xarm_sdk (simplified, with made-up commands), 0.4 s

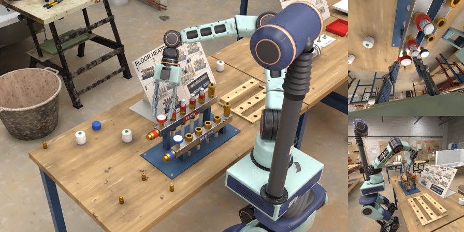R 445 144 197, -25 45 -86, -86 -50 -1, 48. Base. Camera -569 1048 1253, 57 -54 -62, -69 -72 0
arm.set_servo_cartesian([444.7, 144.0, 196.6, -179.4, 30.8, -59.5])
arm.set_gripper_position(294)
base.move(0.0, 0.0, 0.0)

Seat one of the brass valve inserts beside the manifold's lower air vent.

arm.set_servo_cartesian([443.7, 144.3, 208.6, -179.3, 30.5, -59.5])
arm.set_gripper_position(292)
